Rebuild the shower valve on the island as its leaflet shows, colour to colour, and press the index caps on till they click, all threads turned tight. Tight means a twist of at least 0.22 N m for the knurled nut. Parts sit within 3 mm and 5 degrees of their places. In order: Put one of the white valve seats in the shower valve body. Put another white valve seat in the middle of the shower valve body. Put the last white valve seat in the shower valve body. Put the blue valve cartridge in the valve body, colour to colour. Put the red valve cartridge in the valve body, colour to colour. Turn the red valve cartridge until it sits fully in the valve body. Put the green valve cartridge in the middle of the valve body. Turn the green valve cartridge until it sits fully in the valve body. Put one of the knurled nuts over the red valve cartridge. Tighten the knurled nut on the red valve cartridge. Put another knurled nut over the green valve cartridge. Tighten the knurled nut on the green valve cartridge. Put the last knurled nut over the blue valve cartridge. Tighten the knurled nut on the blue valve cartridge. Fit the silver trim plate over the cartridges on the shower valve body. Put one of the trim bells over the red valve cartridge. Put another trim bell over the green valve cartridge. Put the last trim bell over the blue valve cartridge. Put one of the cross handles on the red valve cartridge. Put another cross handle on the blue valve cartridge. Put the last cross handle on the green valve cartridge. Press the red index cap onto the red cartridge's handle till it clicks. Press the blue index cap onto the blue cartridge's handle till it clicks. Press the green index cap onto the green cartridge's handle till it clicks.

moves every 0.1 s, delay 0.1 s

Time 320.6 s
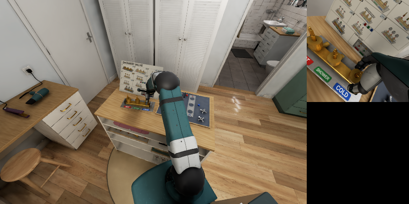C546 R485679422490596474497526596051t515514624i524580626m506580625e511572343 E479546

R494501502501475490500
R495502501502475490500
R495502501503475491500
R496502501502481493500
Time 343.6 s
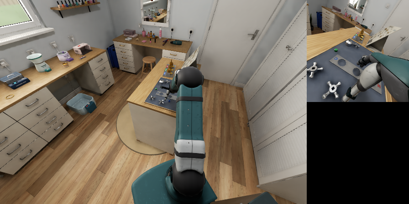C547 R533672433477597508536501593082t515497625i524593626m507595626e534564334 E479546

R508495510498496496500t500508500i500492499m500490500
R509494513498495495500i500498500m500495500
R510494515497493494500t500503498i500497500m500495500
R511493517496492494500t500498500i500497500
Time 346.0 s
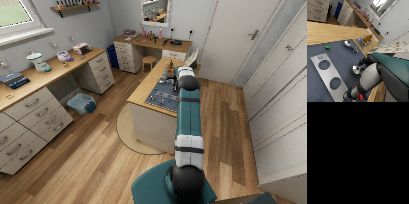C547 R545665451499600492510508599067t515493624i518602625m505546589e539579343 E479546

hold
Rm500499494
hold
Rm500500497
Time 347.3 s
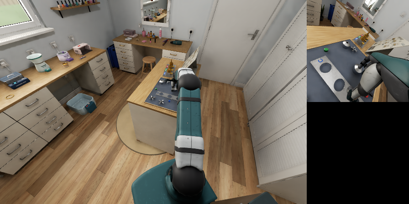C547 R543669448490599500523503597041t515509620i515585621m506544574e538575341 E479546

R494508494504509507500t498499497
R495507495503507505500t498500498
R496505496502505504500
R497504497502505504500
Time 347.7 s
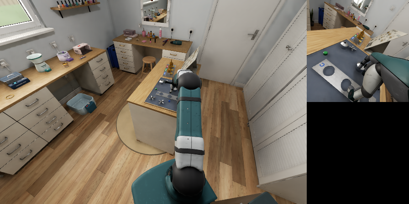C547 R540672446481598507534500594042t515508617i515586619m506544574e537573340 E479546

R498504498502504503500
R499502499
hold
hold
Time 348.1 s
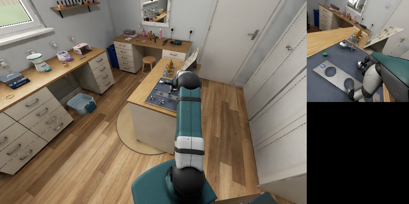C547 R539673446478597510538500592042t515508617i515586619m506544574e537573340 E479546

hold
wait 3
R500513500
R500526500
R500531501
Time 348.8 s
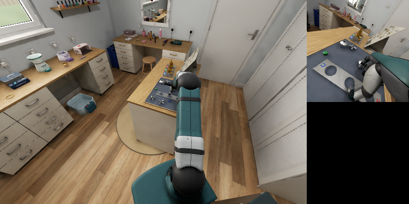C547 R539678446478597509538500592042t515508617i515586619m506544574e537576342 E479546

R500530500
R500524499
R500515500
R500508500
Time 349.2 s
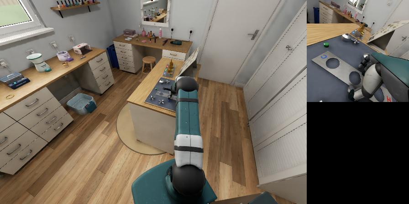C547 R539689446478597509538500592042t515508617i515586619m506544574e537582345 E479546

hold
hold
R500503500t501499501
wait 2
R500505500t501503495i500496494
R500507500t501505500i501494500
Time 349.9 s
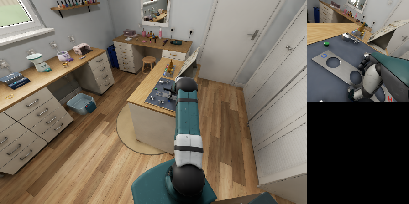C547 R539689446478597509538500592042t514508617i515586618m506544574e537583346 E479546

R500508500t501513499i501488499m500500497
R501507500t501519496i502483496
Rt501518496m500500497
Rt501512497i501494497m500500497
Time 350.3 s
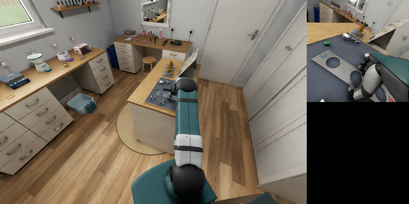C547 R539689446478597509538500592031t516513614i516575615m506544571e537583346 E479546

R502507501i501493498m500500497
Rt501513499m500500497
Rt500515499i500492499m500500497
R501507500m500500497
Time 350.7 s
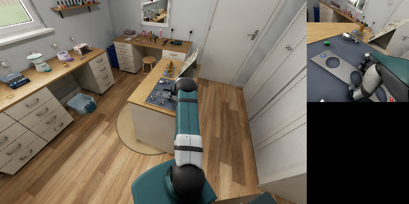C547 R539690446478597509538500592032t516512613i516575614m506544567e537583346 E479546

R502508500t500517496i501490496m500500497
R502509500m500501498
Rt501518496i502488496m500501498
hold
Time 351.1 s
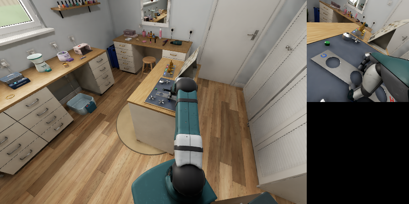C547 R539690446478597510538500593033t516512612i516576613m506544564e537583346 E479546

hold
R502504501
R501500501
R501495501t500519496i501488496
R501489500
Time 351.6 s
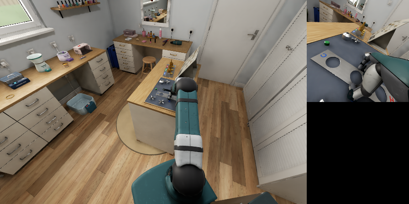C547 R539690446478597509538500592032t516513613i517576614m506545563e537583345 E479546

R500476500t500517496i501486495m500500499
R499466500
R499460500
R500458500
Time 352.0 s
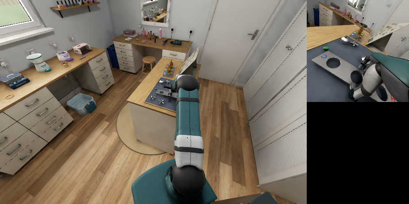C547 R539679446478597510538500592032t515515612i516578614m506545563e537575341 E479546

R500456500
R500457500
R500463500
R500471500
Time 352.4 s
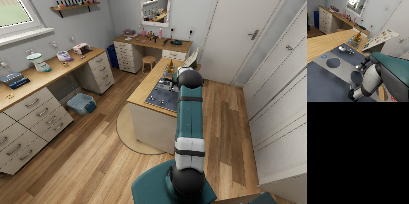C547 R539660446478597510538499592032t515515612i516578614m506545562e537566336 E479546

R501483500
R500494500
hold
hold
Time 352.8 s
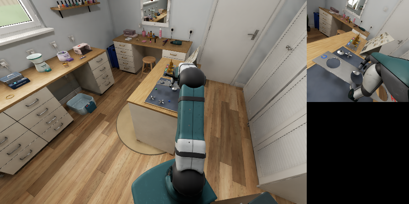C547 R539654446478597510538500592032t515515612i516578614m506545562e536564334 E479546

hold
hold
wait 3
R501488500
R501474500
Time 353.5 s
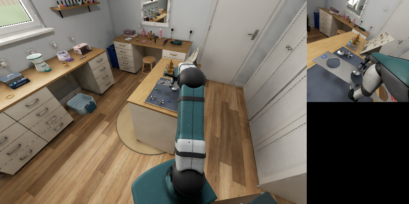C547 R539653446478597509538500592032t515515612i516578614m506545562e536564333 E479546

R500457499
R500446499
R500439500
R500438500
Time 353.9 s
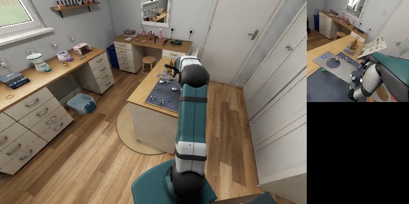C547 R539631446478597510538499592032t515515612i516578614m506545562e536557328 E479546

R499439500
R499441500
R500454500
R500468500
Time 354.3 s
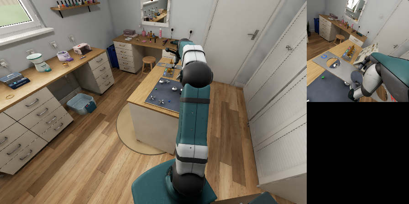C547 R539605446478597510538500592032t515515612i516578614m506545562e536554324 E479546

R500484501
hold
hold
hold
R499499499t502516496i502484494
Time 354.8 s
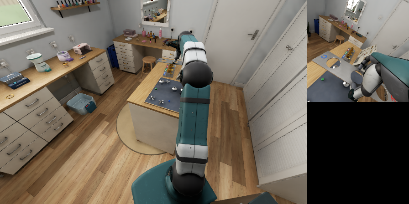C547 R539602446478597509538500592032t515515612i516578614m506545562e536554324 E479546

B499500502
B498500507
B497500513
B495500518
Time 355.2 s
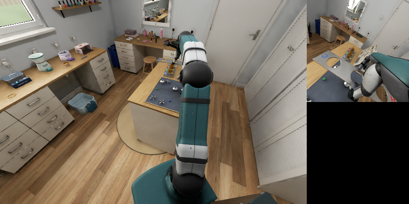C547 R539602446478597509538500592032t516514612i516578614m506545562e536554324 E479546

B493500524
R499499500 B492500529
R499499500 B491500533
B489500538
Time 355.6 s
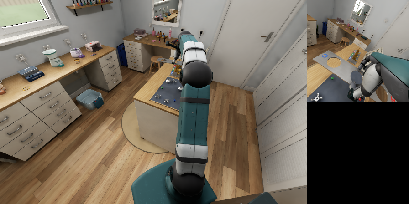C547 R538602446478597509538500592032t516514612i516578614m506545562e536554324 E479546

R500499499500500500500 B488500543
B487499548
B485499552
B484499555
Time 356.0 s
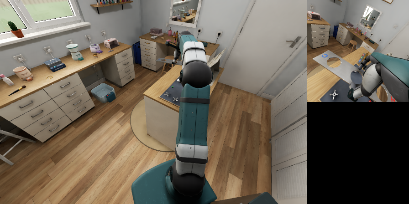C547 R538602446478597509538500593032t516514612i516578614m506545562e537554325 E479546

R500499499 B483499559
B482499564
B481499567
B480499570
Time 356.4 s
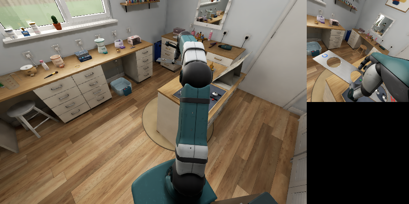C547 R538602446478597509538500593032t516514612i516578614m506545562e536554324 E479546

B479499574
B479498577
B478498578
R499500500t500516497 B477498579
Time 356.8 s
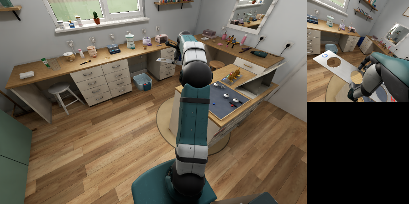C547 R538602446478597509538500593032t516514612i516578614m506545562e537554325 E479546

B477498580
B477498583
B477498583
B476498585
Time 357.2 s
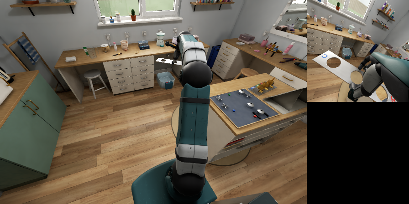C547 R538602446478597509538500593032t516514613i516577613m506545562e535554324 E479546

B476498585
B475498586
B476498585
B476498584
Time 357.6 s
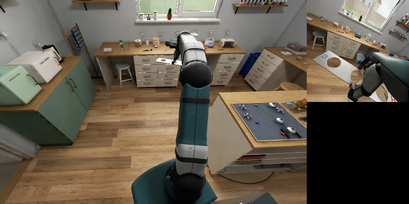C547 R538602446478597509538500593032t516514613i516577613m506545562e535554324 E479546

B477498583
B477498583
B477498581
B477498578
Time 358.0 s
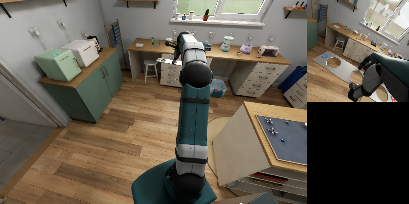C547 R538602446478597509538500593032t516514613i516577613m506545562e537554325 E479546

B478498576
B479498573
B480498571
B481498568
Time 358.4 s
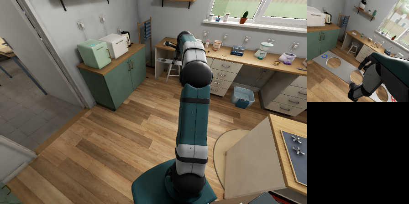C547 R538602446478597509538500593032t516514613i516577613m506545562e535554324 E479546

R501499500 B482498565
B483498561
B484498557
Rt499516496i502485495 B485498553
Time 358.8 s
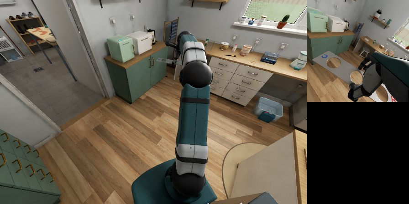C547 R538602446478597509538500593032t516514613i516577613m506545562e537554325 E479546

B486498549
B487498545
B489498540
R501500500 B490499535
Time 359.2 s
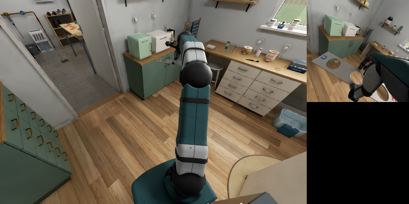C547 R538602446478597509538500593032t515514613i516578613m506545562e535554325 E479546

B492499531
B493499527
B494499522
R500499500 B496499517
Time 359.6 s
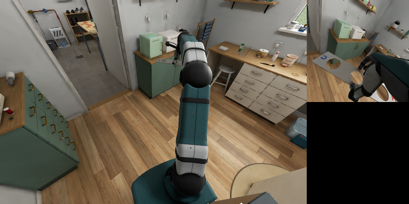C547 R539602446478597509538500592032t514514613i516578613m506545562e536554324 E479546

R501499500 B497499511
B499499507
B498499503
B495499502
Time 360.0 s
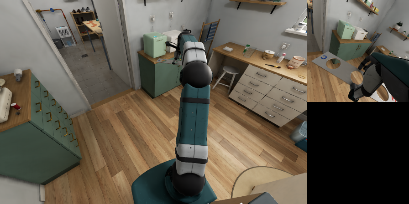C547 R539602446478597509538500592032t514514613i516578613m506545562e536554324 E479546

R500499499 B490499502
B484499501
Rt502516496 B478499499
B473499496
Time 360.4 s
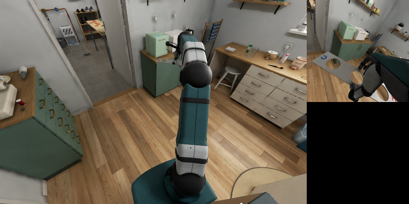C547 R539602446478597509538500592032t515514613i516578613m506545562e535554326 E479546

B468499495
B463500495
B459500495
B454500496
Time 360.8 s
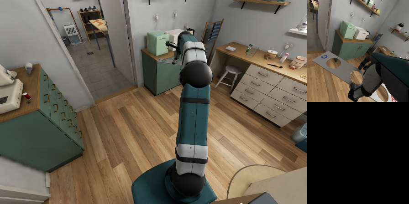C547 R539602446478597509538500592032t515514613i516578613m506545562e535554327 E479546

B450501498
B446501499
B443501502
B439501503
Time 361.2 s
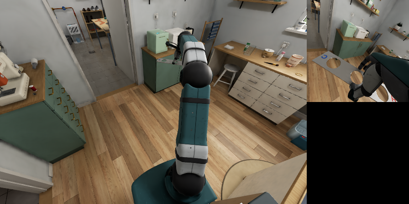C547 R539602446478597509538500592032t515514613i516578613m506545562e536554324 E479546

B436501504
B434501506
B432501508
B430501510
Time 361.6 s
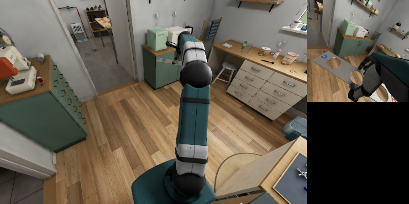C547 R539602446478597509538500592032t515514613i516578613m506545562e536554324 E479546

B428501511
B426501512
B427501513
B427500514
